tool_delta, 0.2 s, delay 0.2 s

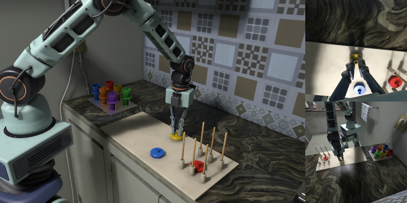R 109 510 840, 0 100 0, 89 0 -46, 13. Base. Camera 560, 1 42 91, 100 -2 0

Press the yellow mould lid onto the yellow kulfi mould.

R525452457500500500496 B500500500
